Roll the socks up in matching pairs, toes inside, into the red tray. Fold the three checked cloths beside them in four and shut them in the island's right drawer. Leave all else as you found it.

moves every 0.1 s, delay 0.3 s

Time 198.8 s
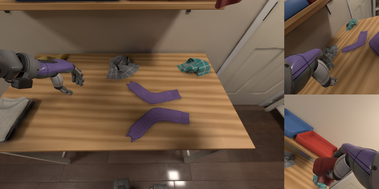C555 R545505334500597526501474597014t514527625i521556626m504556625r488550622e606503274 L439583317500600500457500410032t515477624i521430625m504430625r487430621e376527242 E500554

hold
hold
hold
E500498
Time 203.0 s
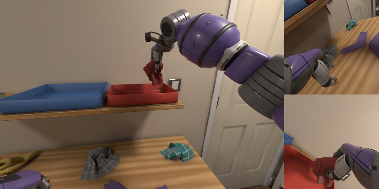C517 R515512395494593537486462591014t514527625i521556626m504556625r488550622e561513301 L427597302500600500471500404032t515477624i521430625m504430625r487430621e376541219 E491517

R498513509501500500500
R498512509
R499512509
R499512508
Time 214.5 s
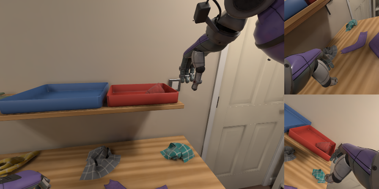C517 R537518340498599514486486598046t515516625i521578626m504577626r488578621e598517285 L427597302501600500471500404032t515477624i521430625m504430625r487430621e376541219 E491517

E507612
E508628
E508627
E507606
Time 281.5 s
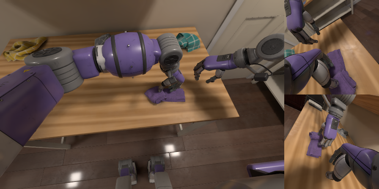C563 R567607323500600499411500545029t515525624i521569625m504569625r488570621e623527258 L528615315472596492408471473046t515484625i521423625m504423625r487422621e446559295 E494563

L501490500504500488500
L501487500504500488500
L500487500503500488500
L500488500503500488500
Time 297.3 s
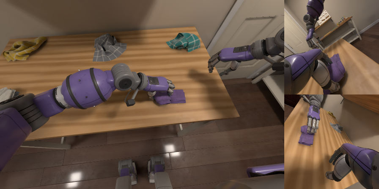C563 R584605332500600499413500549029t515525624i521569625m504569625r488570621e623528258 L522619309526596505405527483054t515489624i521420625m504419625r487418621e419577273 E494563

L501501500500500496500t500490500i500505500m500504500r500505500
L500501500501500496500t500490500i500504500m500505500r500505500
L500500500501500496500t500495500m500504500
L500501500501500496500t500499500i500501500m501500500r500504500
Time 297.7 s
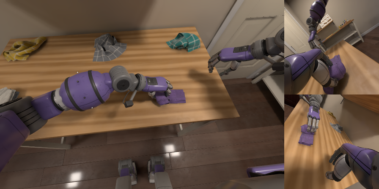C563 R584605332500600499413500549029t515525624i521569625m504569625r488570621e623528258 L523619309532594506407533483027t515477625i521435625m504434625r487434622e418578271 E494563

L501501500501500495500t501494498i500505499m500502499r500506500
L501501500501500495500t501489497i500507498m500503499
L501501500501500496500t501488497i500508498m500504499
L501501500500500496500
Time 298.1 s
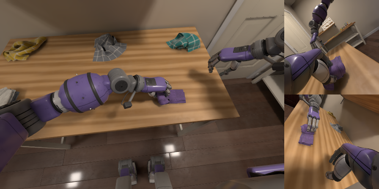C563 R584605332500600499413500549029t515525624i521569625m504569625r488570621e623528258 L523619309538592508409539483020t515471625i521436626m504436625r487438622e417579269 E494563

L501501500500500496500t501493498r500501500
L500501500501500495500t501495499i500505499r500502500
L500502500501500496500t500497499i500504499m500501500
L501502500501500496500t500498499i500503499
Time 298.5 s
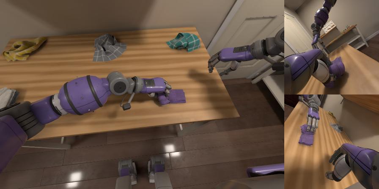C563 R584605332500600499413500549029t515525624i521569625m504569625r488570621e623528258 L524619309544590508412544484011t515465623i521439625m504438624r487442622e417579268 E494563

L501501501501500496500t500499500
L501501501501500495500t500499500
L502501501501500496500t500499500i500502500e501503497
L502501500t500499500m500500501e501501499
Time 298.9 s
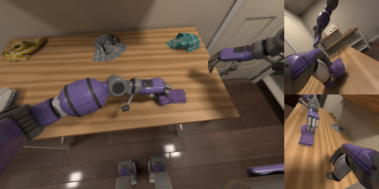C563 R584605332500600499413500549029t515525624i521569625m504569625r488570621e623528258 L524620309549587509415550484012t515466623i521439625m504439625r487444622e417581266 E494563

L501501500500500499500t500500501i500501500
Lr500501500
Lt500499500i500502500m500501500
L501500499500500501500i500503499r500502500
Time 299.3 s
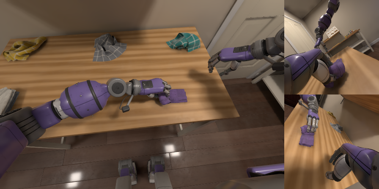C563 R584605332500600499413500549029t515525624i521569625m504569625r488570621e623528258 L525620310553584510417554485014t515467624i521439626m504438625r487444622e417582265 E494563

L503496499499501506500t500499499m500502499
L504492500498502512500
L505489501497503515500m500501500e506480527
L505489501497502515500
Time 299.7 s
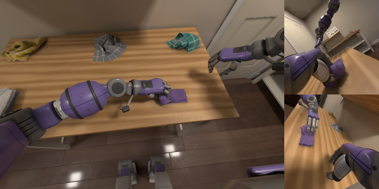C563 R584605332500600499413500549029t515525624i521569625m504569625r488570621e623528258 L525620310552585510417553485013t515468625i521440626m504439626r487445622e417580267 E494563

L504491501498502515500
L505494500498502516500t500498500
L505495501498502516500
L506495501498502515500
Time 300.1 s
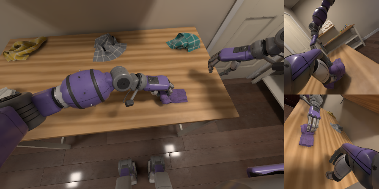C563 R584605332500600499413500549029t515525624i521569625m504569625r488570621e623528258 L526616310534594505407534486013t515468624i521440625m504440625r487446622e420574277 E494563

L505495501499502515500
L505495500499503516500
L505495500498503516500
L506496500498502515500
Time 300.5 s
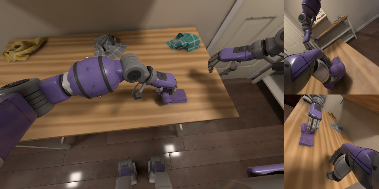C563 R584606332500600499413500549029t515525624i521569625m504569625r488570621e623528258 L527614310512599502401513488013t515468625i521440625m504440625r487446622e429569285 E494563

L506496500498502515500
L506496500499502515500
L506497500499502515500
L507500500500503514500
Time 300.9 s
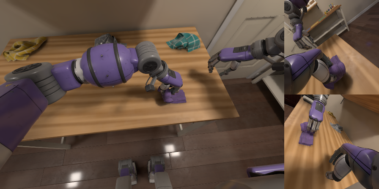C563 R584606332500600499413500549029t515525624i521569625m504569625r488570621e623528258 L529613310490599500401490492013t515468625i521441625m504440625r487446622e439562292 E494563

L507500500500503513500
L508500500500502513500
L508500500500502513500
L508500500500502513500e532487503
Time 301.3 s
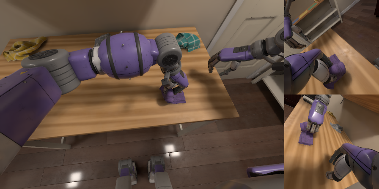C563 R584606332500600499413500549029t515525624i521569625m504569625r488570621e623528258 L530612310469595499405469496012t515468625i521441625m504440625r487446622e452557296 E494563

L507501500500503514500e532487501
L507501500500503514500
L507501500500502513500
L507501500500502513500
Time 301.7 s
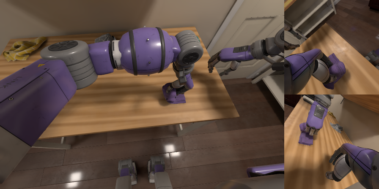C563 R584605332500600499413500549029t515525624i521569625m504569625r488570621e623528258 L533612310452588500412452498012t515468625i521441625m504440625r487446622e465552297 E494563

L508503500500502511500
L508505499500502509500
L506505499500501506500e519504490
L504503499501501504500e512506492
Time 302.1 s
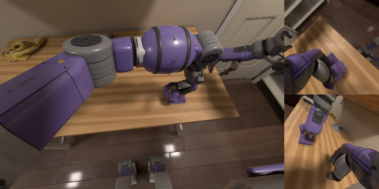C563 R584605332500600499413500549029t515525624i521569625m504569625r488570621e623528258 L535612310436577502424436502012t515468625i521441625m504440625r487446622e478549294 E494563

L502502500
hold
hold
hold
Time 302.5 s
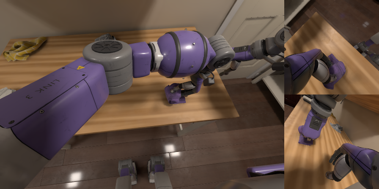C563 R584606332500600499413500549029t515525624i521569625m504569625r488570621e623528258 L537613310430571503429430502012t515468625i521441625m504440625r487446622e484551291 E494563

hold
L501501500500499498500
L503502501499497497500
L504503501499496496500
L504504501500496496500
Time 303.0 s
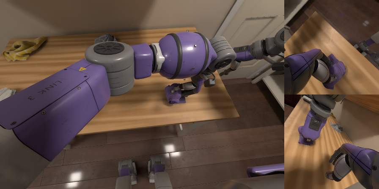C563 R584606332500600499413500549029t515525624i521569625m504569625r488570621e623528258 L537614310430572503428430502012t515468625i521441625m504440625r487446622e484551291 E494563

L503504501500496496500
L503503501500496496500
L502502500
hold
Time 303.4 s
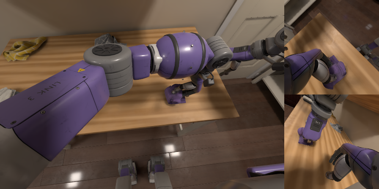C563 R584606332500600499413500549029t515525624i521569625m504569625r488570621e623528258 L539615310434575498425434498012t515468625i521441625m504440625r487446622e483552291 E494563

hold
hold
L502500500t501500500i500500501m500498500r500498500
L503500500500500499500t500507500i500493501m500492500r500490501
L505499500500500493500t500513500i500485500m500486500r500480500
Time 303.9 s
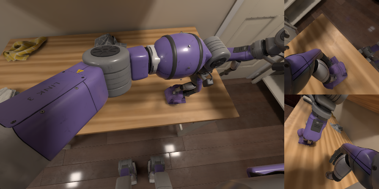C563 R584606332500600499413500549029t515525624i521569625m504569625r488570621e623528258 L540616310436577497423436497012t515468625i521441625m504440625r487446622e482553291 E494563

L504499500500500488500t500514500i500484499m500486500r500484500
L504498500500500486500r500490499
L504498500501500487500m500496500r500493500
L505499500501500489500
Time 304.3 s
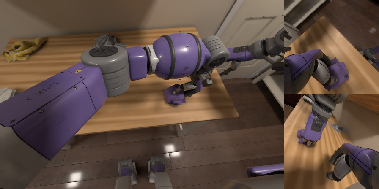C563 R584606332500600499413500549029t515525624i521569625m504569625r488570621e623528258 L542616310443582497418443497037t515479625i521427626m504427625r487429622e479554292 E494563

L506500500500500491500r500497500
L505500500500500492500
L505499501500500493500
L505499501500500494500
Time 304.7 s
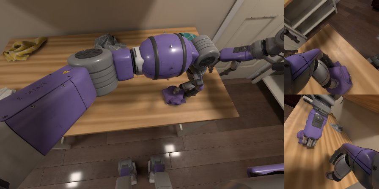C563 R584606332500600499413500549029t515525624i521569625m504569625r488570621e623528258 L544616310457590498410457496046t515483625i522423625m504423625r487422622e472557293 E494563

L506500500500500495500
L505501500500500496500
L504500500
hold
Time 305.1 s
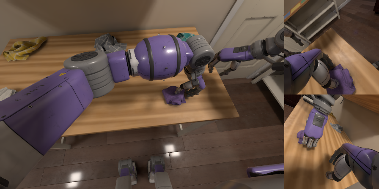C563 R584606332500600499413500549029t515525624i521569625m504569625r488570621e623528258 L547616310466594498406466496046t515484625i522423625m504423625r487422622e470559293 E494563

hold
hold
hold
L501499500500500496500
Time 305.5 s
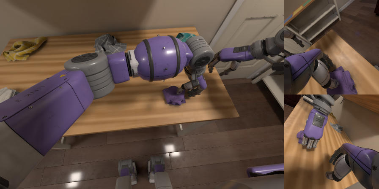C563 R584606332500600499413500549029t515525624i521569625m504569625r488570621e623528258 L548616310467594498406467496046t515484625i522423625m504423625r487422622e470559293 E494563

L503498500500500491500e487503501
L504498500501500489500e484501503
L504497500501500489500e485498504
L504498500500500490500e486501502
L504498501500500489500
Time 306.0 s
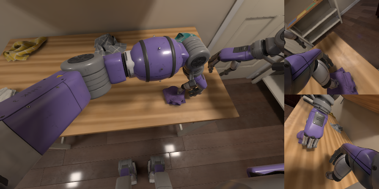C563 R584606332500600499413500549029t515525624i521569625m504569625r488570621e623528258 L549615310477597499403477496046t515484625i522423625m504423625r487422622e466560293 E494563

L505498500500500488500
L507497500501500486500e485508497
L508498500500500485500e486508497
L507498501500500487500
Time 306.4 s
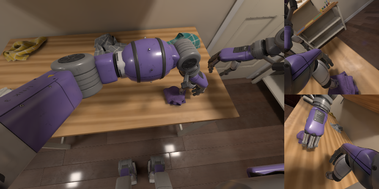C563 R584605332500600499413500549029t515525624i521569625m504569625r488570621e623528258 L552614310492600500400492496046t515484625i522423625m504423625r487422622e460562293 E494563

L504499500500499492500
hold
L500500500500500499500
L500500501
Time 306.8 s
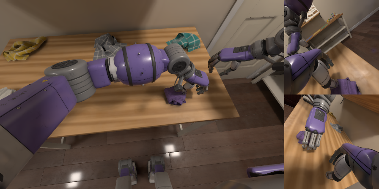C563 R584605332500600499413500549029t515525624i521569625m504569625r488570621e623528258 L555613310510599500401510496046t515484625i522423625m504423625r487422622e455565292 E494563

hold
hold
L501493500500500497500t500503500i499498500m500497500r500498500
L502486500500500494500t500508500i499492500m500492500r500492500
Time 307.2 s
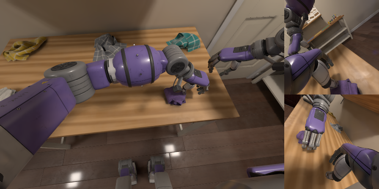C563 R584605332500600499413500549029t515525624i521569625m504569625r488570621e623528258 L556613310511599500401511496046t515484625i522423625m504423625r487422622e455565292 E494563

L502482500501500493500t500513500i500487500m500487500r500487500
L500484499501500494500t500516500i500484500m500484500r500484500
L490488499500499494500t500515500i500486500m500485500r500487500
L479494499500498495500i500491500r500491500
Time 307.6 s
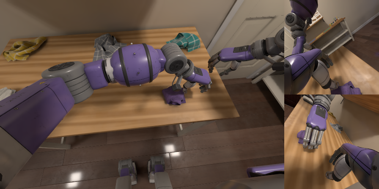C563 R584605332500600499413500549029t515525624i521569625m504569625r488570621e623528258 L556608311517598501402517496062t515491625i521415625m504415626r487414622e453566291 E494563

L474496499500497496500
L474497499500497497500
L473497499500497497500
L473497499500497497500
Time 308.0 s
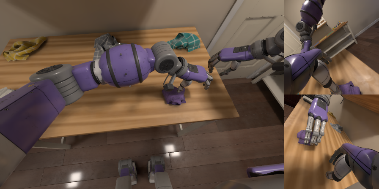C563 R584605332500600499413500549029t515525624i521569625m504569625r488570621e623528258 L550605310525597502403525493091t515506625i521400625m504400626r487400622e443567290 E494563

L474497499500497497500
L475497499500497497500
L485499499
L494500500500500499500
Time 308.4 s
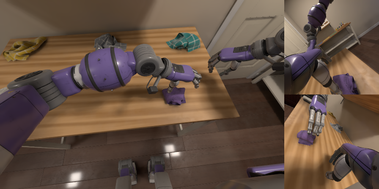C563 R584605332500600499413500549029t515525624i521569625m504569625r488570621e623528258 L539603310529596504405529489092t515506625i521400625m504400626r487400622e431569286 E494563

hold
hold
hold
hold
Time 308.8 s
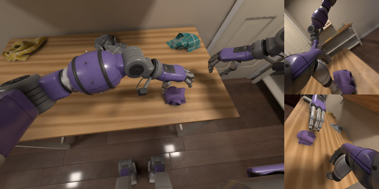C563 R584605332500600499413500549029t515525624i521569625m504569625r488570621e623528258 L535603310531595504406531488092t515506625i521400625m504400626r487400622e427569284 E494563

L504503500499501502500i500503500m500502500r500501500
L507506499499503503500t500494500i500505500m500504500r500504500
L508507499500504504500t500491500i500505500m500504500
L508508499500505504500t500498499i500505500m500504500r500504500
L508508499500504504500t500498499i500504500m500505500r500504500
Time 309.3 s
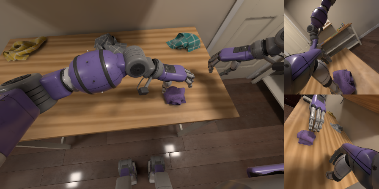C563 R584605332500600499413500549029t515525624i521569625m504569625r488570621e623528258 L536604310529596503405529490087t515505625i521403625m504402626r487401622e429569285 E494563

L508508500500504504500t500501500i500501500m500500499r500504500
L508507499500504504500t500494501i500503501m500501500r500503500e513494508
L507507499500504504500t500498500i500501500m500502500r500501500
L505508500500503503500t500497500i500502500m500502500r500501500
